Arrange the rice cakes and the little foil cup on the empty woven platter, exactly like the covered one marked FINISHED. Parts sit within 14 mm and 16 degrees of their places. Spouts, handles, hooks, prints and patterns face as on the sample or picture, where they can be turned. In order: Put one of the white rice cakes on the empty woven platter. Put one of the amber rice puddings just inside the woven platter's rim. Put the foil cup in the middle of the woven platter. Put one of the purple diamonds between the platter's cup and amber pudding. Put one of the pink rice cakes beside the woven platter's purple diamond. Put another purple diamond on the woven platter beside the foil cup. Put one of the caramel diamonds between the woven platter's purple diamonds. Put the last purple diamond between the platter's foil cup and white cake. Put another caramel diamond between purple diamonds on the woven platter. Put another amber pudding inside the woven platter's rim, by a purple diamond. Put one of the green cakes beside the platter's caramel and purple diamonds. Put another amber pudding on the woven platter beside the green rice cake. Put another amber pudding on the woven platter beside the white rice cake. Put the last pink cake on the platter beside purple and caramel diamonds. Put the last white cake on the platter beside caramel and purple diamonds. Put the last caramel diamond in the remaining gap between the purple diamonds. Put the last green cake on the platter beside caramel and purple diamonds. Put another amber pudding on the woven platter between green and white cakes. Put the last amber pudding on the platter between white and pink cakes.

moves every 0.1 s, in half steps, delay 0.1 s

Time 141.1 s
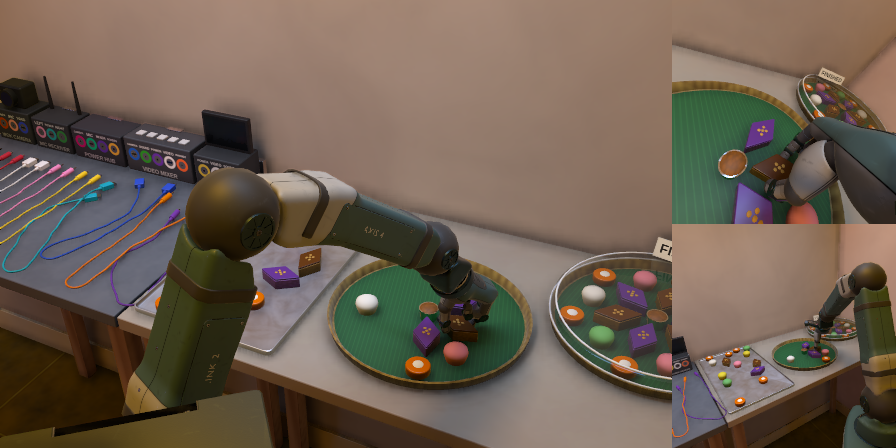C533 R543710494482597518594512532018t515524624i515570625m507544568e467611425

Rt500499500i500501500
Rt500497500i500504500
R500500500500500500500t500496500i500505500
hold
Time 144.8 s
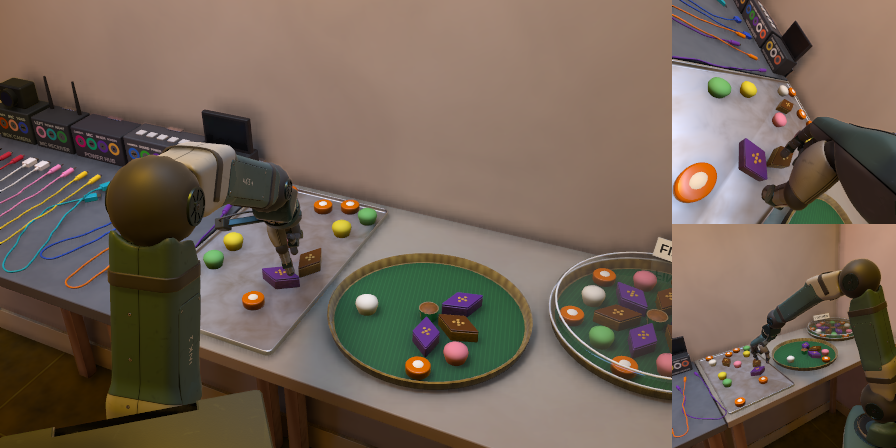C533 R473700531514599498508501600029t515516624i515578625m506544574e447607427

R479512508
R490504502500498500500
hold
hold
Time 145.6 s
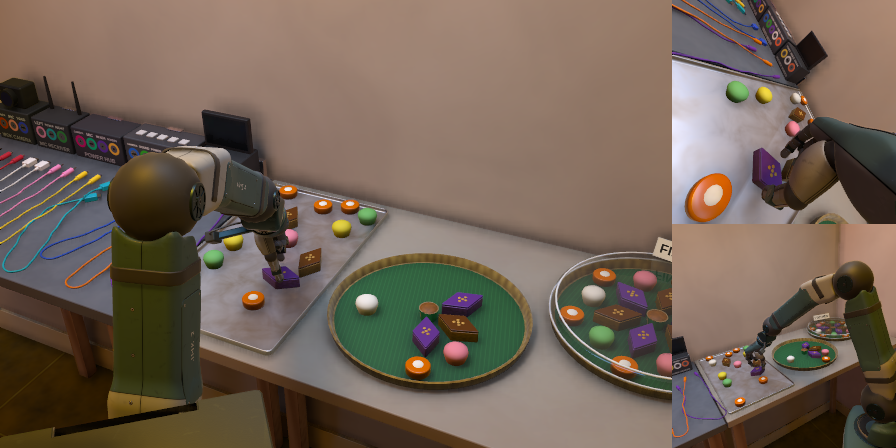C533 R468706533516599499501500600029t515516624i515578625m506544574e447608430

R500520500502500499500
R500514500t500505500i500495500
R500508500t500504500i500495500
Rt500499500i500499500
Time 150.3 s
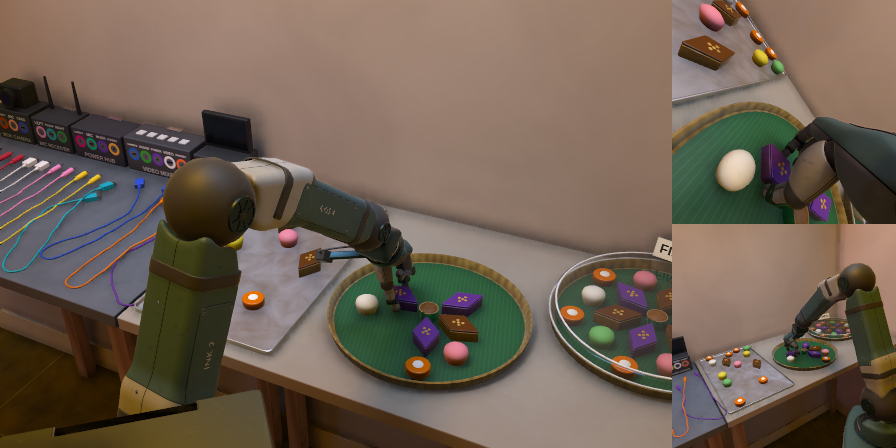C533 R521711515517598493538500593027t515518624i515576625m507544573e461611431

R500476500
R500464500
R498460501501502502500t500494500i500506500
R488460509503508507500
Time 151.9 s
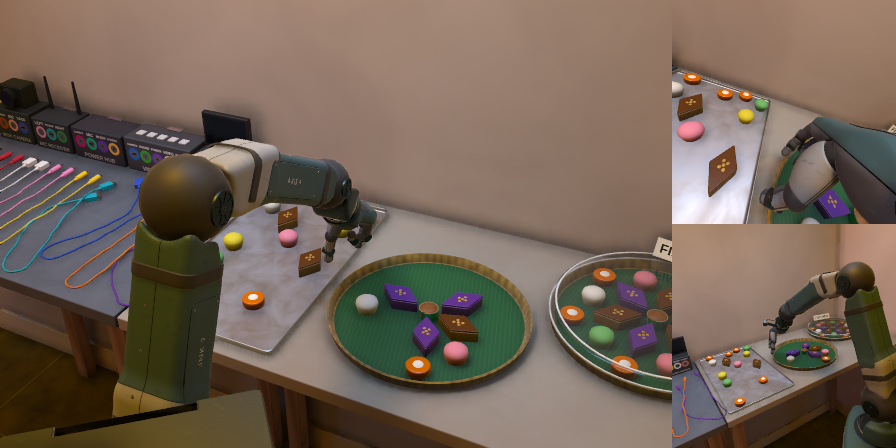C533 R497698533475595519577508564036t515512624i515582625m507544574e454609431

R459508526522524519500
R460510524524524519500
R462512523524522519500
R468514518523520517500
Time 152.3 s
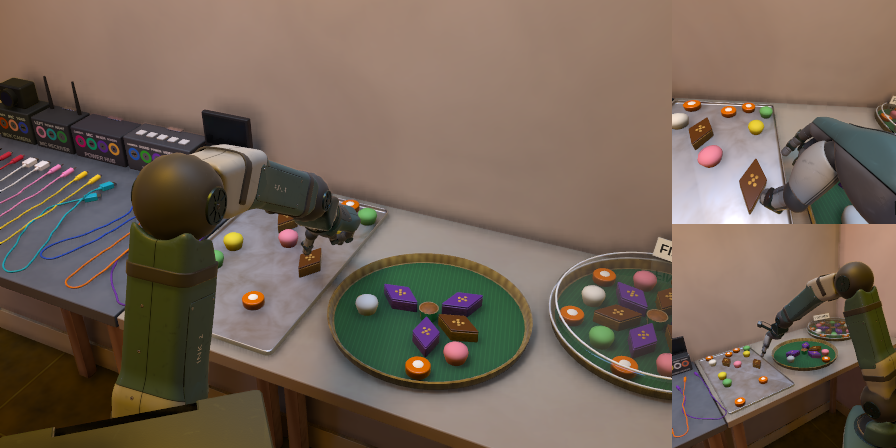C533 R488699539467586538586510551036t515512624i515582625m507544574e453609431

R471518515523516515500
R481518512519512512500
R486518508514508508500
R493512505
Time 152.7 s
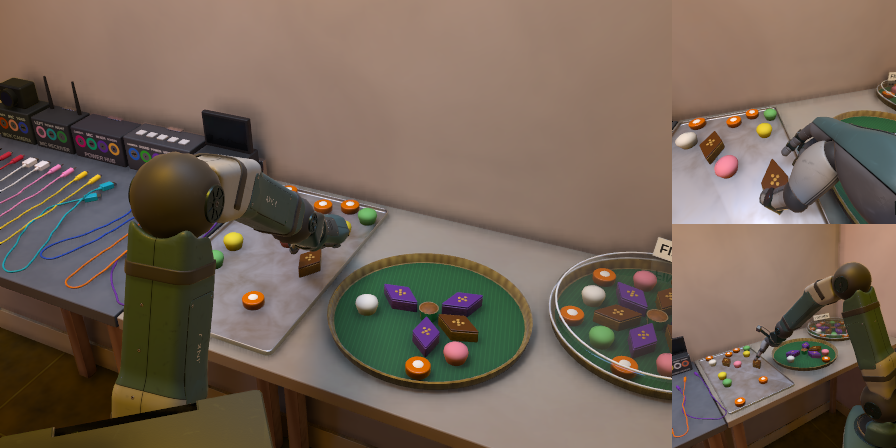C533 R483702543465576554590512543036t515512624i515582625m507544574e452610432

R496506501503502501500
hold
hold
R500512500
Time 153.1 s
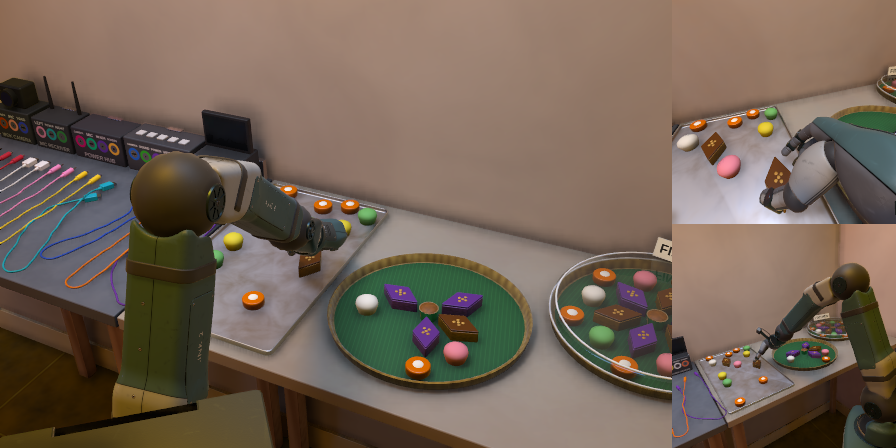C533 R482703543464575556590512542036t515512624i515582625m507544574e452610433

R500524500
R500530500
R500526500t500506500i500495500
R500520500
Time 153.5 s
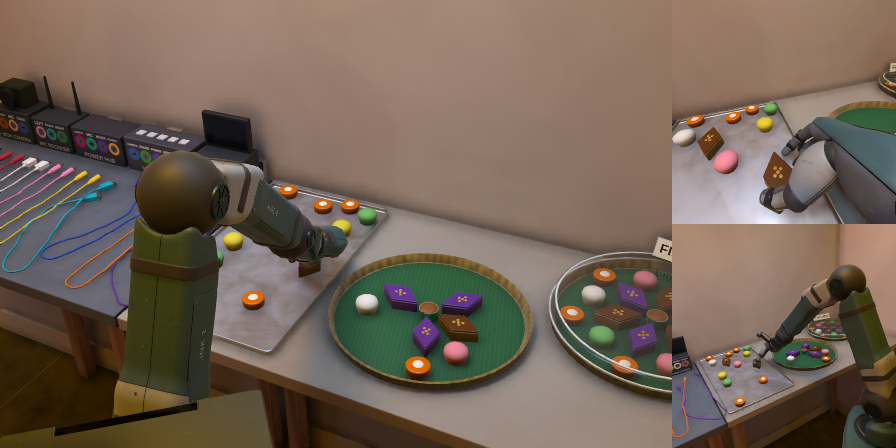C533 R482708543464575556590512542036t515512624i515582625m507544574e453611435

R502514499t500506500i500495500
R502506499t500504500i500495500
R499504498t500499500i500495500
Rt500501500i500499500
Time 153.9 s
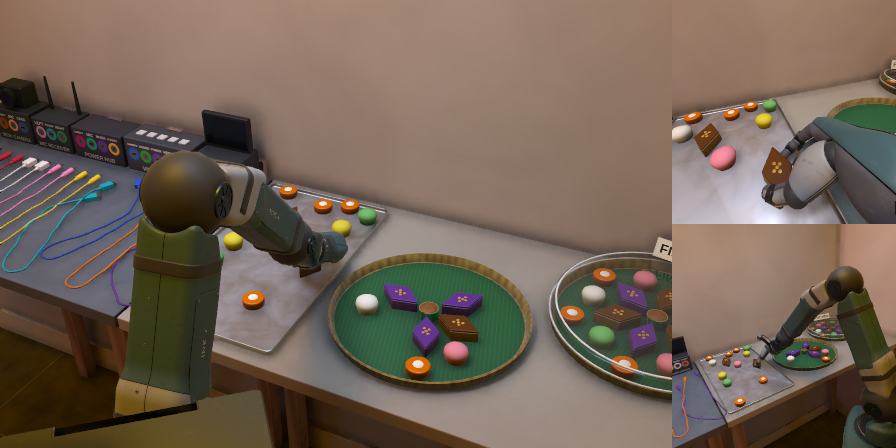C533 R483710543464575556590512542028t515517624i515576625m507544574e453612437

R500502500t500503500i500497500m500500498
Rm500500497
Rt500505500i500496500m500500497
R500498500m500500497
R498490501t500505499i501496499m500500497
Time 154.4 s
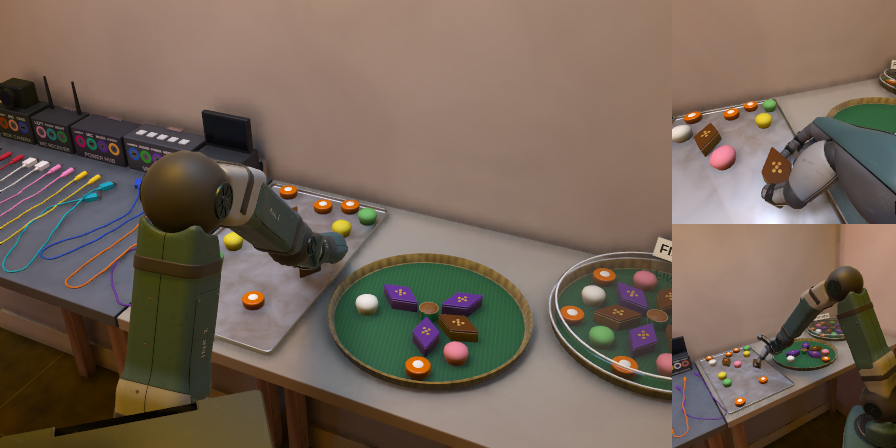C533 R483710543464575556590512542027t515518624i515575626m507544571e453612437

R498478501
R500462500t500505499i500495499
R504454499
R522454490500506500500
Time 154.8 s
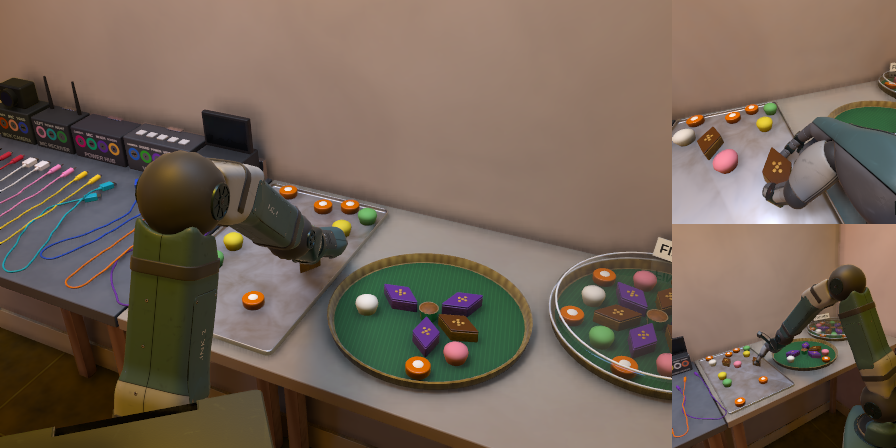C533 R482706543464575556590512542025t515519624i515575625m507544569e452611435

R543462479500510500500
R565472469500514500500
R582482463500518500500
R591488457500520500500
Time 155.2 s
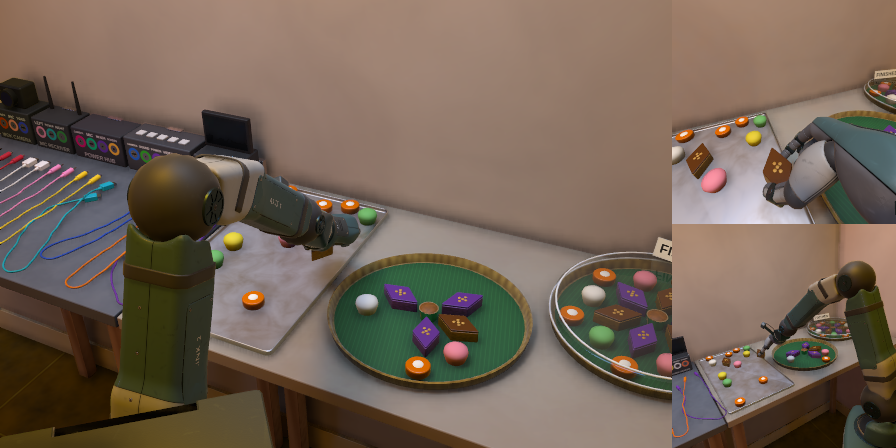C533 R490699540468575558592512536025t515519624i515574625m507544569e452609429

R592494455500520500500
R592498455500520500500
R594500456500520500500
R594504456500520500500
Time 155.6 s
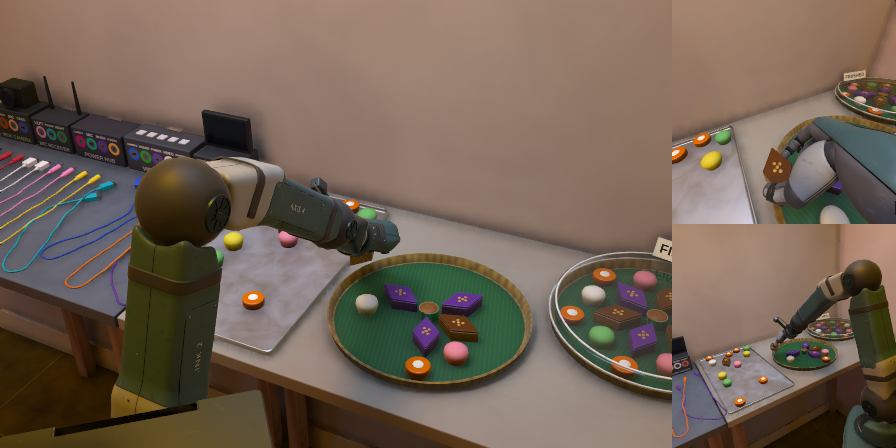C533 R509697531476575562597512523024t515519624i515574625m507544569e455608426

R592508455500520500500
R586512457500518500500
R579516461500516500500
R560520471500512500500
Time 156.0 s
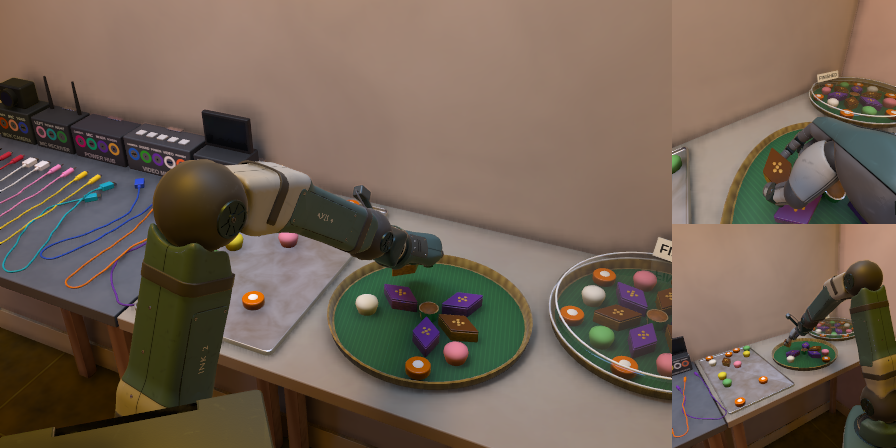C533 R529699522485575565599513508024t515520624i515574625m507544569e461610427

R540522481499508498500
R519514488
R509506495
hold
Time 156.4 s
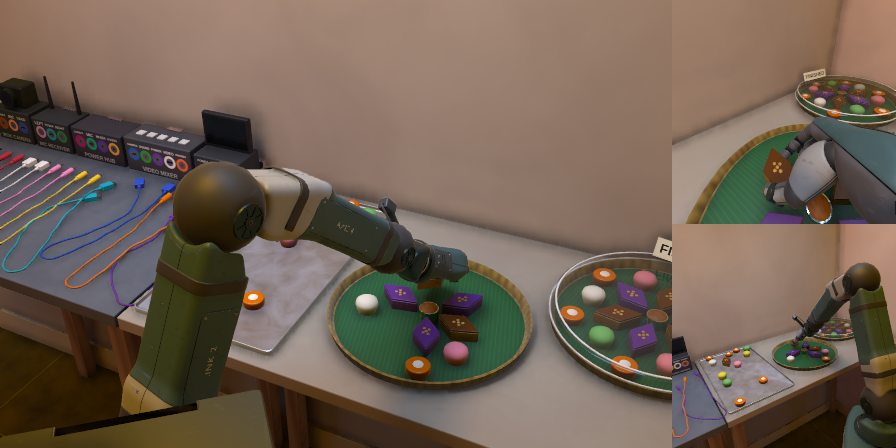C533 R536702518489575565599512503024t515520624i515574625m507544569e464611428

hold
R501506502494496500500
R501512504485490499500
R501516504482488498500
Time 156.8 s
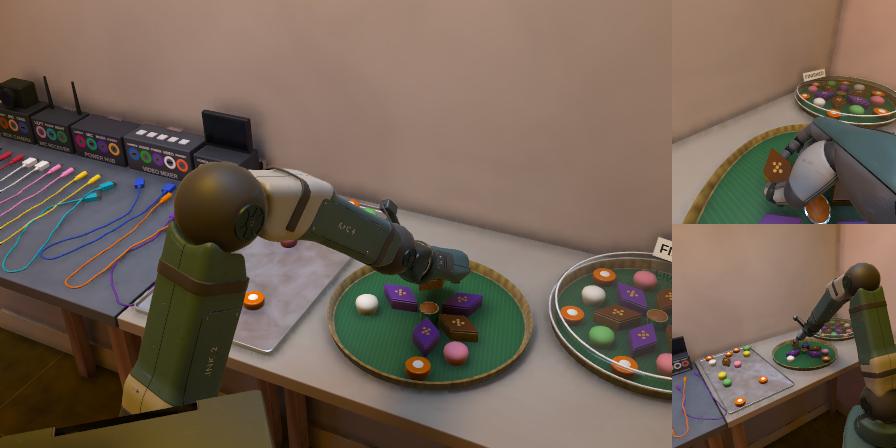C533 R536703518488577563599512505024t515520624i515574625m507544569e465611429

R503516503484488497500
R501512504485488499500
R501514504485486499500
R501514502484486497500
